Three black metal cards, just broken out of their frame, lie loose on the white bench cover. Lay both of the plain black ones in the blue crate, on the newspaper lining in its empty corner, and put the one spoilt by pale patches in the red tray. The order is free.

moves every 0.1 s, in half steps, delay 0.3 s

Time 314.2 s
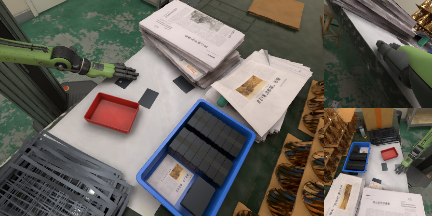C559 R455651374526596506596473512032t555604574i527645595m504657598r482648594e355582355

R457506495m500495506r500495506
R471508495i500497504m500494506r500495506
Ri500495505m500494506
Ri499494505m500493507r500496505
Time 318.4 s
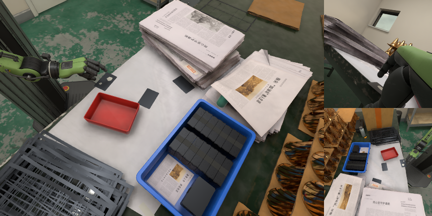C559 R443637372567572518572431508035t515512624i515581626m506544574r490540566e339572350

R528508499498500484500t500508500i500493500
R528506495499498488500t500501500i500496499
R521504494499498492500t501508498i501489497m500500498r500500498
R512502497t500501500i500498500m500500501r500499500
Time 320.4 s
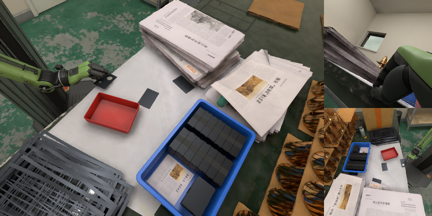C559 R450639373582554519554416506000t516541624i516554625m506544573r490540565e352580353

Rt501517493m500500497
Rm500500497r500501497
R500500500
R502486500m500500497r500501497
R504470500500498500500
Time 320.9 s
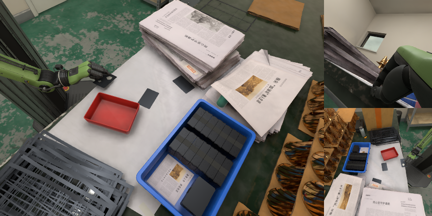C559 R450639373582554519554416506000t516542623i516554625m506544568r490541561e352580353

R518462496502496498500t501515494i503484493m500500497r500501498
R533460490502494498500t501518492i503484492m500501498
R544452477502488502500t500512495i502489495m500501498r500501499
R544448463505482507500t500509497i501491497r500501499
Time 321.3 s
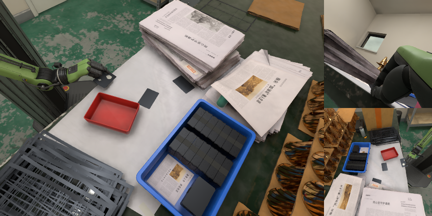C559 R451635373582554519554416507000t516542623i517552624m506544565r490542557e350579352

R533454450510478513500t500511496i501489495
R522464443514476517500t500505498i501493497
R515476436516476518500
R512484430516476520500i501494498
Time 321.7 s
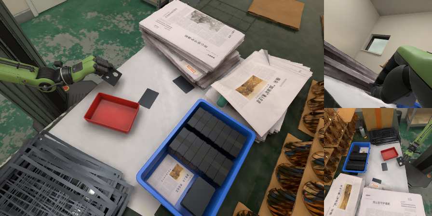C559 R459625367578556529556417509000t515542623i517553625m506545563r490543556e351578342

R511490422517478522500
R513490416515480524500
R511490416515484524500t501508498i501493497
R507492423513488523500t501510497i501491496
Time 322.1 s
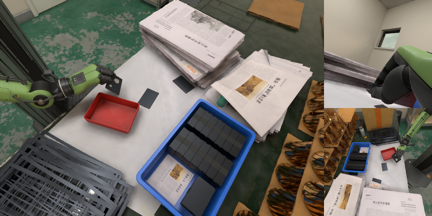C559 R462620354562562548565425511000t515541623i517552625m506545563r490543556e358570318

R505494435510492519500t501512496i502489495
R503496451506494515500t501510496i502490496
R501498474t501506498i501494498
R501500490500500502500
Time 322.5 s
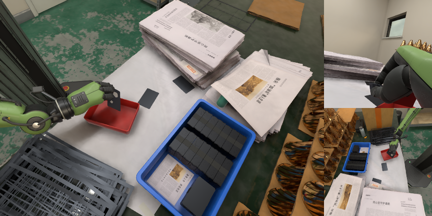C559 R463618337545566561576436512000t516542624i517552624m506545563r490543556e369559301

hold
R500500502500502500500i501492497
R500502502
R498514502500508500500
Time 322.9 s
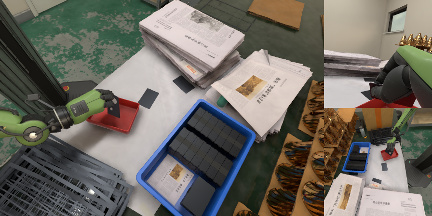C559 R463618332540566563579440513000t516542624i517553625m506545563r490543556e373555296

R498530502500514500500
R498544502500518500500
R498550502500520500500
R498546502500516500500
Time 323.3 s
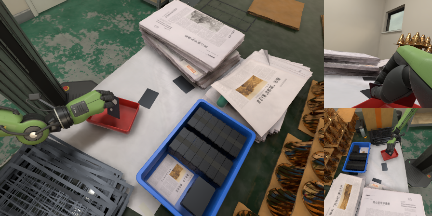C559 R463620332542566562580440509000t516541624i517553625m506545563r490543556e372556298

R500534502498512500500
R500520500
hold
hold
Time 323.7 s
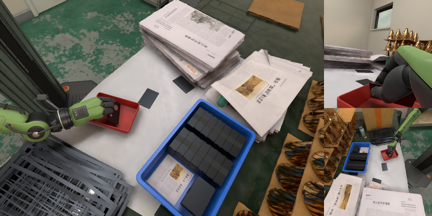C559 R463629333550566556580440499000t516541624i517553625m506545563r490543556e369564306

R500500502500500502500
hold
hold
R500500500t501506498i501494498
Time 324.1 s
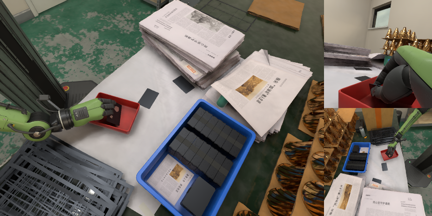C559 R463631332551567554580440498000t516541624i517553625m507545563r490543556e368566308

Rt500502499i500498499
Rt500499500i500501500
Rt500498500i500502500
Rt500497500i499503500
Rt500496500i499504500
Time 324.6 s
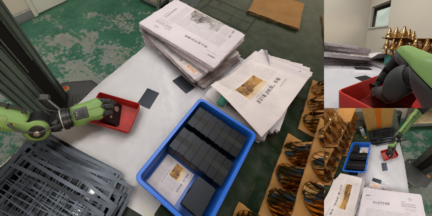C559 R463631333551567554581441498000t516541624i517553625m506545563r490543556e368566308

Rt500489500i499511500m500500502r500498504
Rt500490501i499510501m500499507r500499505
Rt500492501i499508501m500499505r500499505
Rt500496500m500499507r500499505
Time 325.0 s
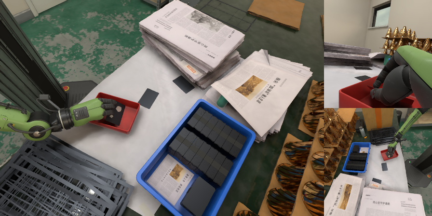C559 R463631332551567554581441498000t515537624i516556625m507545563r490543556e368566308

Rm500500505r500499505
Rm500500505r500499504
R500498500
R500488500500496498500
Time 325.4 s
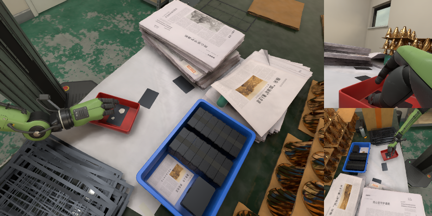C559 R463631332551567554581441498013t515527625i515567626m507544569r490542562e368565308

R500474500500490498500
R502460498500486500500
R502454498500482500500
R502456498500482500500
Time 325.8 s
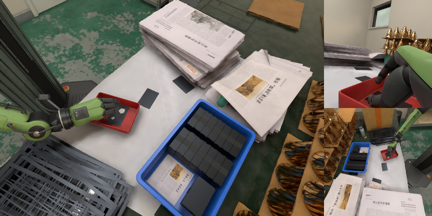C559 R463630333550567555580440499014t515527624i515567626m507544574r490541566e368565307

R502462500500484500500
R500476500502490500500
hold
hold
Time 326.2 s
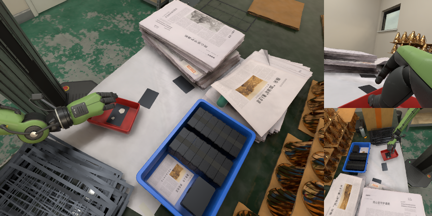C559 R463622332544567560580440508014t515527624i515567626m507544574r490541566e371558300

hold
Rt503501501i500502500m499500501
Rt525513498i499522500m499500513r500499505
Rt545532487i503548492m497522542r499505530
Rt546549470i508563478m497573547r495544553
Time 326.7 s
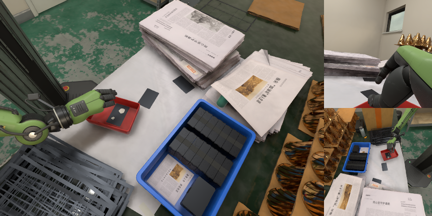C559 R463619332541566563579440511014t515527624i515567626m507544574r490541566e372555297

Rt523557458i509551474m498603514r492589536
Rt495549461i508525483m501579488r493593501
Rt488527478i505508493r499557481
Rt491510492i503504495m501510491r501519487
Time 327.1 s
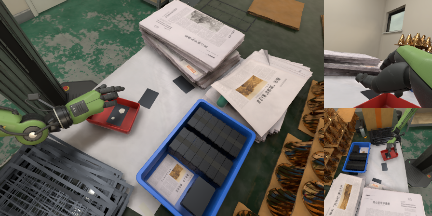C559 R463619332541566563579440511021t561555612i518614618m503568620r488548601e372555297

Rt494503499m500506494r500508492
R505502506496502502500m500505496
R513508511490506503500m500503497
R522512520485512506500m500502498
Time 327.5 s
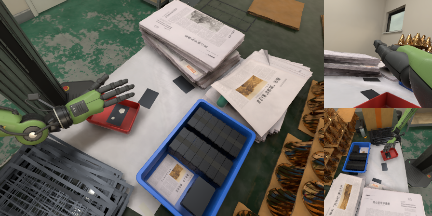C559 R463619332541566563579440511027t559602575i526641600m504648607r483640603e372555297

R531516525481516506500m500501499
R535516528477520509500
R537516528473522509500
R537514528473522511500
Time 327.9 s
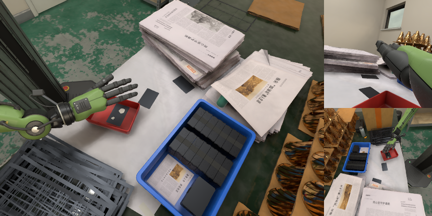C559 R466620334542571556581443511029t556604575i527643597m504653602r482644598e371556298

R537510526473524511500
R535508526473524513500
R535504526473522513500
R535502524474520515500
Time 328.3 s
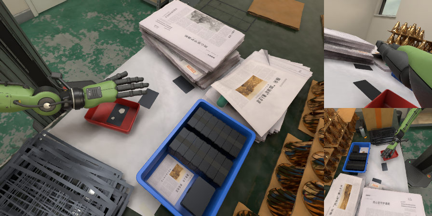C559 R473624339544582536586450508030t555604575i527643597m504654602r482645598e370562303

R534500520478518517500
R528500519482514516500
R522500516486510516500
R515498510491506511500
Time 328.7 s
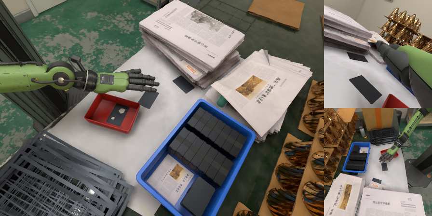C559 R480625343540591512592460502030t555604575i527643597m504654602r482645598e372572314

hold
hold
hold
R495510507504504504500
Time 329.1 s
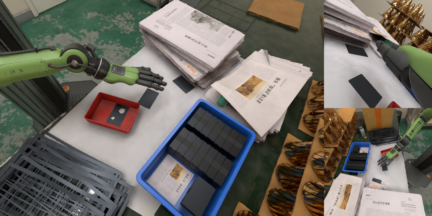C559 R485625346530595500595470499030t555604575i527643597m504654602r482645598e377580323

R490522517511510507500
R487534526517516510500
R483546528520518514500
R485560524517516512500
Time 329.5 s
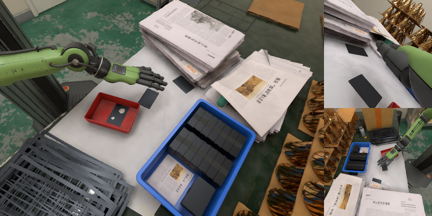C559 R485626347529596500596471497030t555604575i527643597m504654602r482645598e377580324

R490566519515512508500
R495560511509506505500
R498550504
R498540500500500502500
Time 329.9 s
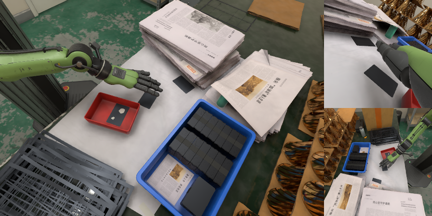C559 R481636352521597510597480483030t555604575i527643597m504654602r482645598e376584333

R498530500
R492518503500498502500
R483512508500498502500r500498502
R472510517500496504500
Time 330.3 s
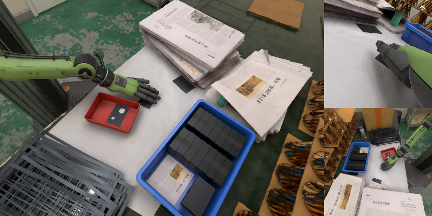C559 R480647354519597513597484480030t555604575i527643597m504654602r482645597e377586338

R458508523500494504500r500496505
R443506529500494502500m500495505r500496504
R433506534502492502500m500495506r500496505
R427508534500492504500m500495506r500496505
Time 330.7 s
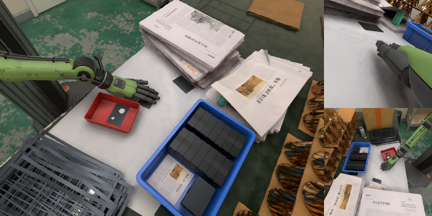C559 R479648354520597513597482482031t555604575i527643597m504657598r482648593e376586338

R423508531500492504500r500495507
R419508531500492504500m500494507r500495506
R417508530500492504500r500494507
R417506530500494504500m500493507r500495506
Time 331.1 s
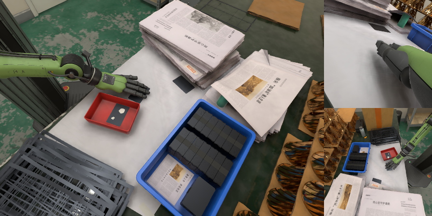C559 R468648359520597515598482488031t555604575i527643597m504656599r482648594e366584339

R417506528500494504500m500493507r500493508
R422506525499496506500m500493507
R432506520499498506500
R443506516501498506500m500493508
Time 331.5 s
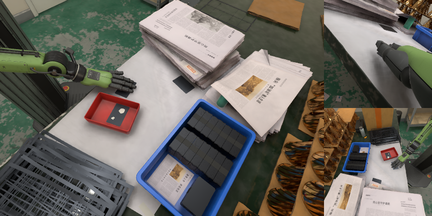C559 R453648364520597516598481494030t555604575i527643597m504655600r482647595e353580342

R455506511r500493508
R470506505
Rm500493508r500493508
R486506500r500492508
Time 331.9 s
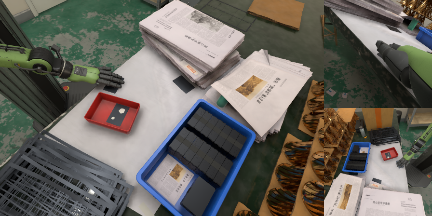C559 R442648368520597516598480497030t555604575i527643597m504654601r482647596e344575345

hold
R484508500
R475508507r501492508
R467504512499500506500m501493507
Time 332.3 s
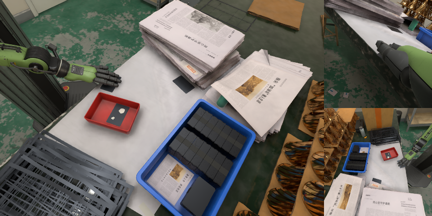C559 R440648369520596517598480497030t555604575i527643597m504654602r482646597e342574346

R475496509500500502500
R491486505501500494500
R515474506505500487500r501494506
R534460512506500479500m500501500r500498502
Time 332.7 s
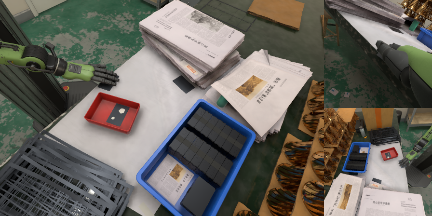C559 R437647371521596517598479498029t555604575i527643597m504652603r482644598e340573348

R540454514505500475500m500505495r500505496
R531456511505500477500m500505494r500507494
R519472506502500486500r500505495
Rr500502497
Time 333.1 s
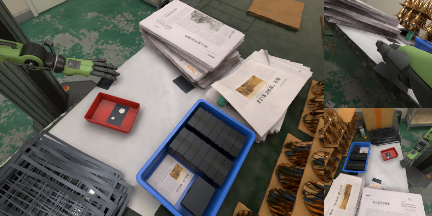C559 R441641373532593520595468497027t555604575i527643597m505649607r483638604e339572349

Rr500502497
Rr500502498
Rr500501498
Rt511493504i498496505m499493507r499500500
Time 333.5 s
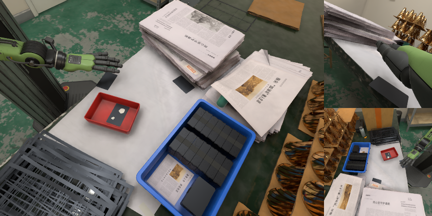C559 R445636374540589521592460497029t555604575i527643597m505653602r483643600e339573350

Rt523468520i494485515m499454524r501473518
Rt514438538i491474521m500408508r504428519
Rt479415545i491473518m502406468r507404483
Rt441415529i494477512m502443449r506429448
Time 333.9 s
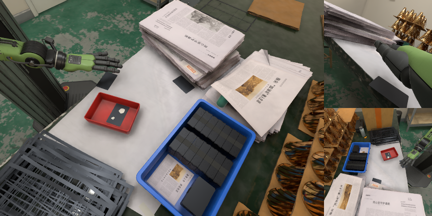C559 R445636374540589521592460497030t562600577i525641600m504648607r482643600e339573350

Rt450445512i498487506
Rt468472498
Rr500500494
R500500500500500498500t494505500i500496501
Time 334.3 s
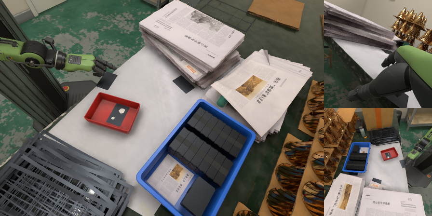C559 R445636374540589521592460497057t536504626i515609622m506545580r490541578e339573350

R498502498501500490500t497516501i500488502
R498504498504498481500t498516501i500488501
R496506496505498473500t499512500i500486500
R496508496504498467500t500513500i500488500
